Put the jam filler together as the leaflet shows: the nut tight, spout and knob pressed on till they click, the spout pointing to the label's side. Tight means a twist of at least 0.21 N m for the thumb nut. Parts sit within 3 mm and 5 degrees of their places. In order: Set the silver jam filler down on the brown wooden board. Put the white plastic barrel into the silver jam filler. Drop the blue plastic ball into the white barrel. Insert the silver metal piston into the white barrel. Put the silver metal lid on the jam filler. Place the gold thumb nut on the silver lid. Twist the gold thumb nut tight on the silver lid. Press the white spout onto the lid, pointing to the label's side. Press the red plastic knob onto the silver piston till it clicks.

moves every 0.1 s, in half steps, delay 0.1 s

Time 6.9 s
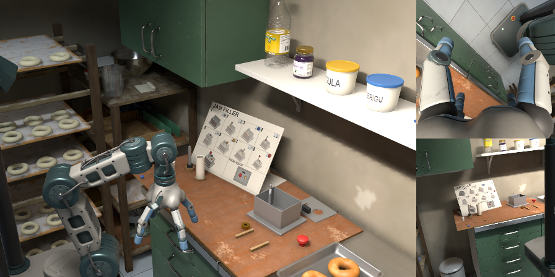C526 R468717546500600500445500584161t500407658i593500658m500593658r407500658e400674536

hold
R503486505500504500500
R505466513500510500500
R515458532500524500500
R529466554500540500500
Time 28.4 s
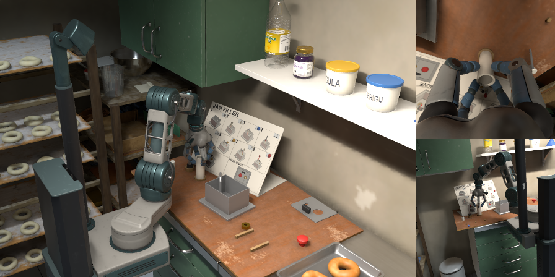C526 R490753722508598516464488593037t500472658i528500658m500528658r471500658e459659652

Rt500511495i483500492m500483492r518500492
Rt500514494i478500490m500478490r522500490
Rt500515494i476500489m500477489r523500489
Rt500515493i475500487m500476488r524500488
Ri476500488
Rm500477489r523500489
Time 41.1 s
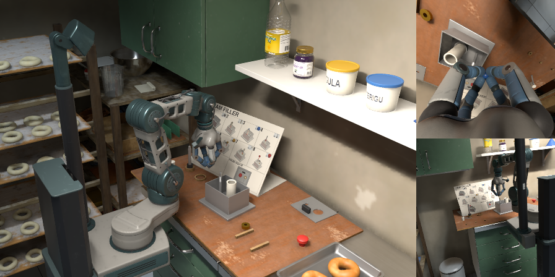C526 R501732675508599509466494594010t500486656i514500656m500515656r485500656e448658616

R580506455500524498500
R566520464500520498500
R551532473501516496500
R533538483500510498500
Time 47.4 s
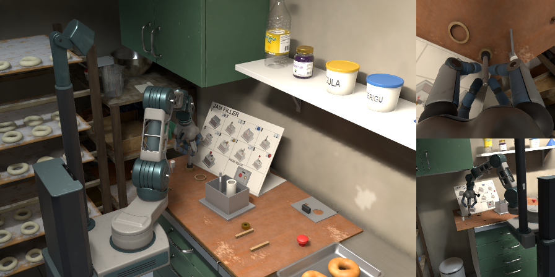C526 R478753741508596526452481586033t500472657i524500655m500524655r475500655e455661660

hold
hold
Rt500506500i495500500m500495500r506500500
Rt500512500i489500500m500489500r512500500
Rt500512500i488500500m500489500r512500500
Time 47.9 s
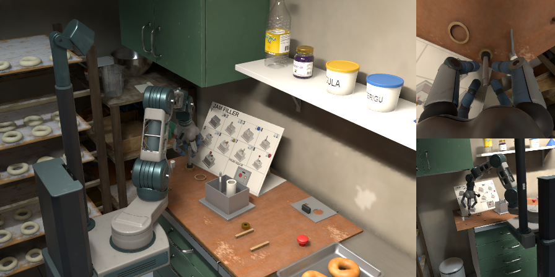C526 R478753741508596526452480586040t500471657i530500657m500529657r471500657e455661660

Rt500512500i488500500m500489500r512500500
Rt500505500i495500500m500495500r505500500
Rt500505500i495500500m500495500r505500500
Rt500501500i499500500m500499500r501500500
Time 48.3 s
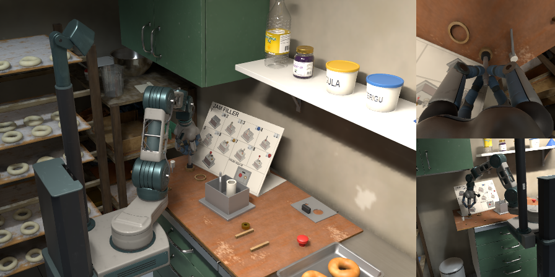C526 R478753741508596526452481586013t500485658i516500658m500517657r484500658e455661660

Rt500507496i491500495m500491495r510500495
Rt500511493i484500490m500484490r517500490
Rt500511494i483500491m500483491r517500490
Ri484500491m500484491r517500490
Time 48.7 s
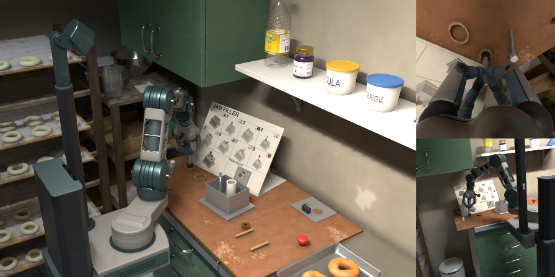C526 R478753741508596526452481586009t500487656i514500656m500515656r486500657e455661660

Rt500512493i481500489m500481489r519500488
Rr520500488
hold
R500494500t500513493i480500488m500480488r520500488
R500484500m500479488
R500470500r521500487
R500462500
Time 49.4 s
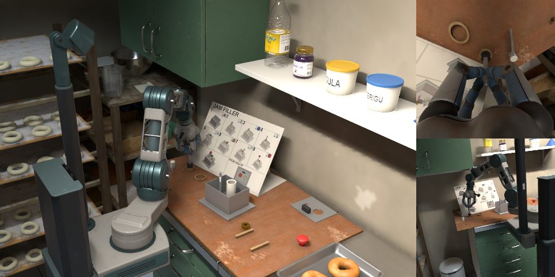C526 R478751741508596526452481586008t500488656i514500656m500515656r487500657e455661660

R502452490500502500500t500514492i479500487m500478487r522500486e488490479
R506442473t500515492i477500486m500477486r523500486e488486464
R516432448500506500500
R530434425498510501500
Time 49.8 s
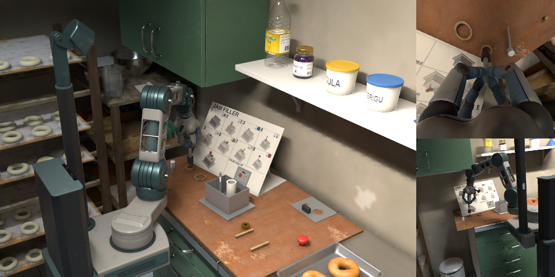C526 R478742739508596526453480586008t500488656i514500656m500514656r487500656e453659655

R542440409498514501500
R549446403498516501500
R556448400496520501500t500514492i478500487m500478487r522500486
R562450401496520501500
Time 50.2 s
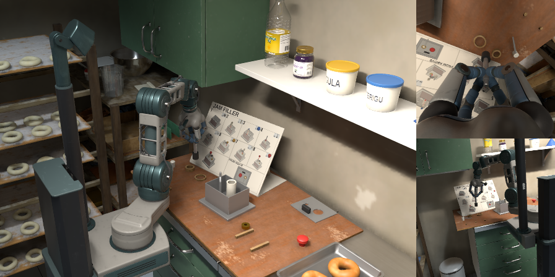C526 R486729721510596525461480590008t500488656i514500656m500514656r487500656e452656639

R563450404496522501500
R563450404496524501500
R561452403496524501500
R561456403495524503500
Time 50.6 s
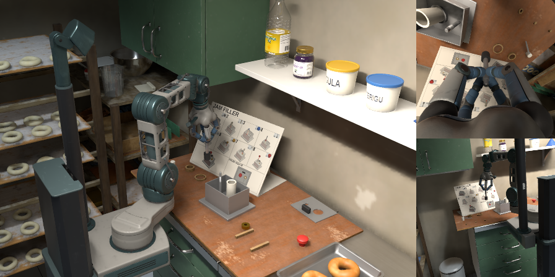C526 R499718701513597522476482595008t500488656i514500656m500514656r487500656e451656626

R561466403497526503500
R558478407498526501500
R553494414498524501500
R546508424498522501500
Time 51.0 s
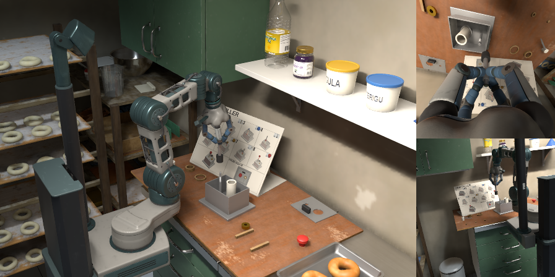C526 R511711681515597518493483598008t500488656i514500656m500514656r487500656e451657618

R540522435498520501500
R531532448498516500500e490502500
R521536464498510500500
R511538480498506500500
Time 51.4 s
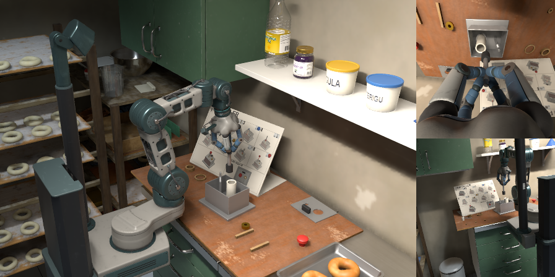C526 R519715667517597515507484598008t500488656i514500656m500514656r487500656e450657615

R507530489
R501514496
hold
hold
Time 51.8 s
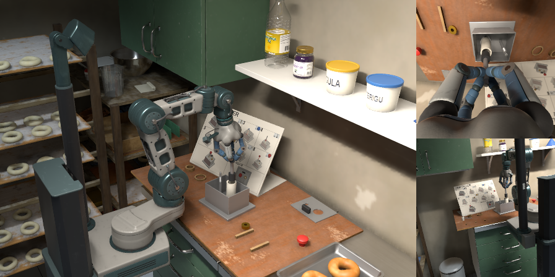C526 R521721664517598514510484598008t500488656i514500656m500514656r487500656e449658615

R500500500
hold
R500504500500502502500
R500508502500504502500
R500510502500504502500
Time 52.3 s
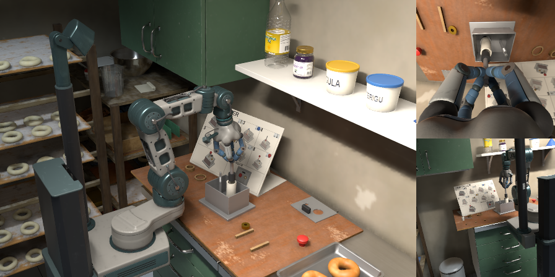C526 R521721664517598513510485598008t500488656i514500656m500514656r487500656e449658615

R500508500
R500508500
R500510500
R500510500
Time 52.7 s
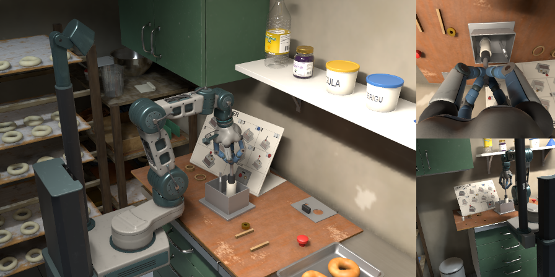C526 R521723664516598513512485598008t500488656i514500656m500514656r487500656e450657616

R500508500
hold
hold
R500500500
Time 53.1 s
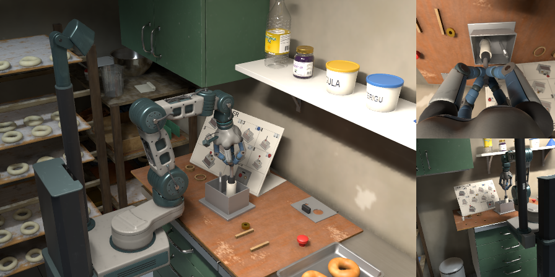C526 R521725664516598513512485598008t500488656i514500656m500514656r487500656e450657616

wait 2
R500516500
R500534500
R500544500
R500544500
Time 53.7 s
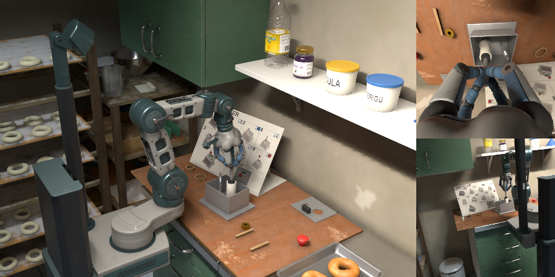C526 R521728664516598513512485598008t500488656i514500656m500514656r487500656e450657616

R498542500
R498540500
R500534500
R500526498
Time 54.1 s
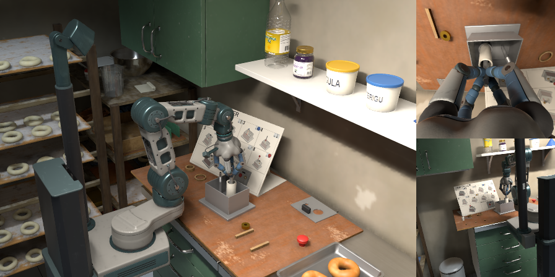C526 R520738664516598513512485598008t500488656i514500656m500514656r487500656e451657617

R500514498
Rt500513493i479500487r521500487
hold
hold
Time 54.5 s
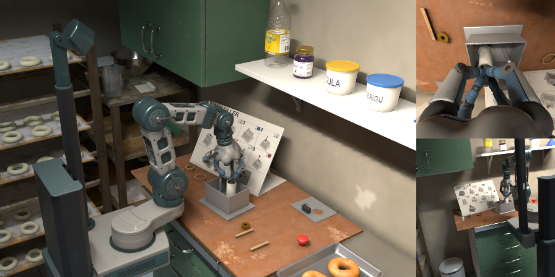C526 R521741664516598513512485598010t500487657i514500657m500515656r486500657e452657617

Rt500507496i489500494m500489494r511500494
Rt500501500i499500500m500501500r501500500
Rt500498500i502500500m500502500r498500500
Rt500496500i504500500m500504500r496500500
Rt500488500i511500500m500510500r489500500
Rt500482500i517500500m500517500r482500500
Rt500486500i513500500m500512500r486500500
Rt500493500i508500500m500507500r492500500
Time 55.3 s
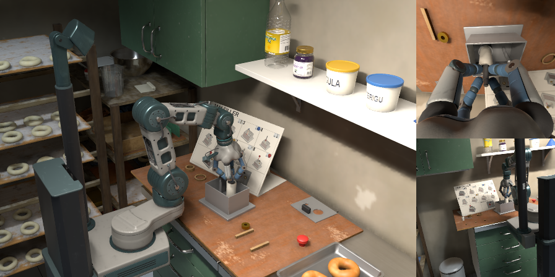C526 R521741664516598513512485598031t500475657i524500657m500525657r476500657e452657617

Rm500502501
Rt500500501
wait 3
R500482500t500494500i506500501m500506500r494500501
R502460500500502502500t500493500
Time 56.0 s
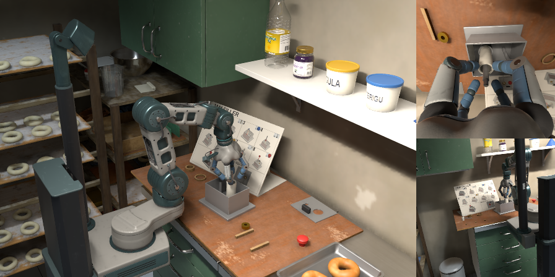C526 R521741664516598513512485598045t500468658i532500657m500532658r468500657e452657617

R513440499501514502500i505500500r494500500
R529434499503530505500
R560450497504550509500
R585476495504564511500
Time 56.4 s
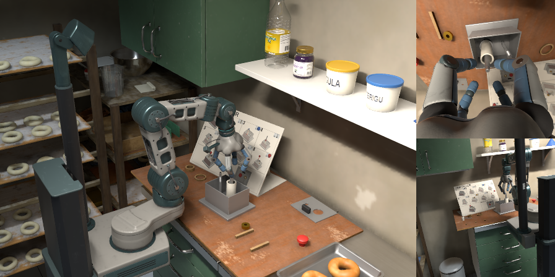C526 R523730664516598512523484596058t500461658i538500657m500538658r462500658e452657617

R596502491506574512500
R591518490506578510500
R582530490506578510500
R578540491506578510500
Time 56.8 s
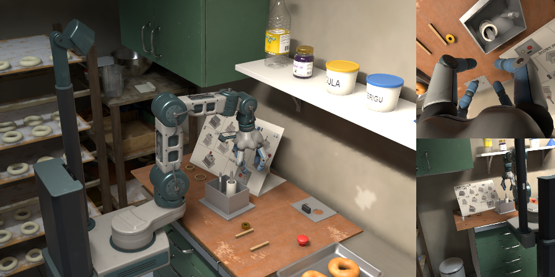C526 R541728662513599508568485572058t500461658i538500657m500538658r461500657e468656625

R574544490504578509500
R570544490504576507500
R570544491504576507500
R570544491504578507500
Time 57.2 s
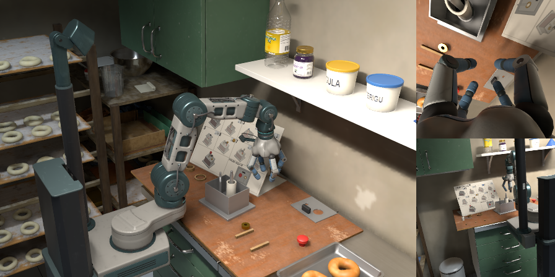C526 R557737660509599505597490524058t500461658i538500657m500538658r461500657e485659630

R572544492503578507500
R574542492501576506500
R574542492501572506500
R574542492501568504500
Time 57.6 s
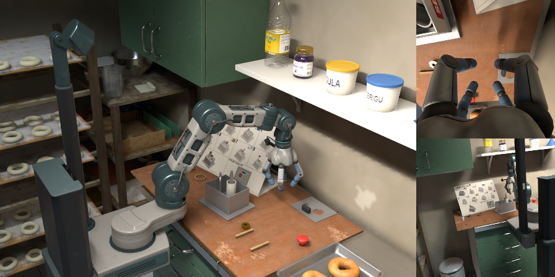C526 R571746658505600502595496468058t500461658i538500657m500538658r461500657e501667634

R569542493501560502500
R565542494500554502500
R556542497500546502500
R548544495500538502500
